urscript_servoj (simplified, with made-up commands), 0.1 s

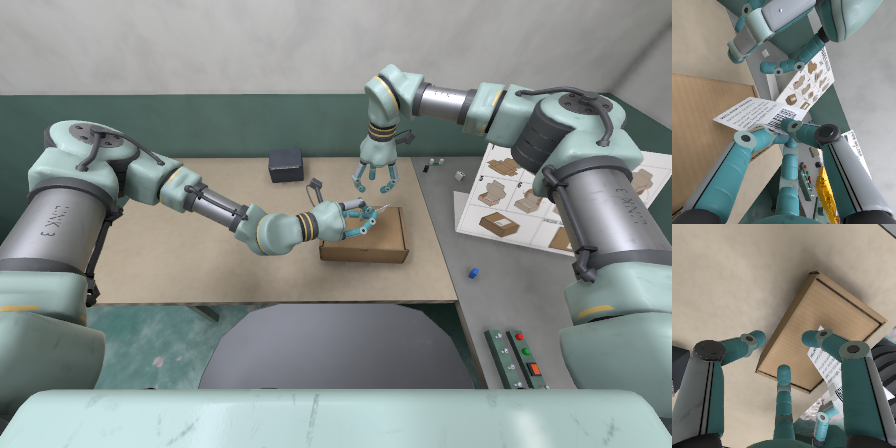R joints 95 20 -97 77 -117 102 27, 579 -102 164, 1 0 -100, -100 5 -1, 48, tips 0 -32 147, 27 16 147, -27 16 146. L joints 91 26 -128 123 -26 -48 -45, 465 -80 177, 44 -86 -23, 10 -21 97, 1, tips 0 4 145, -7 -5 140, -12 4 146. Torso joints 374. Base. Head 0 52. Camera 102 0 601, 61 0 -79, 0 -100 0
right: servoj([1.6512, 0.3551, -1.6994, 1.3496, -2.0490, 1.7876, 0.4784])
right: rq_move(170)
right: set_thumb([0.000, -0.032, 0.147])
right: set_index([0.027, 0.016, 0.147])
right: set_middle([-0.027, 0.016, 0.146])
left: servoj([1.5960, 0.4571, -2.2341, 2.1529, -0.4538, -0.8312, -0.7880])
left: rq_move(253)
left: set_thumb([0.000, 0.004, 0.145])
left: set_index([-0.007, -0.005, 0.140])
left: set_middle([-0.012, 0.004, 0.146])
set_torso([0.374])
set_base([0.000, 0.000, 0.0000])
set_head([-0.0003, 0.9093])

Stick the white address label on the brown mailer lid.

right: servoj([1.6508, 0.3551, -1.7001, 1.3499, -2.0488, 1.7863, 0.4792])
right: rq_move(169)
right: set_index([0.027, 0.016, 0.146])
right: set_middle([-0.027, 0.016, 0.147])
left: servoj([1.6240, 0.4545, -2.2651, 2.1115, -0.5695, -0.7237, -0.8681])
left: rq_move(216)
left: set_thumb([0.000, -0.010, 0.137])
left: set_index([-0.018, 0.014, 0.126])
left: set_middle([0.021, 0.013, 0.122])
set_base([0.000, 0.000, -0.0001])
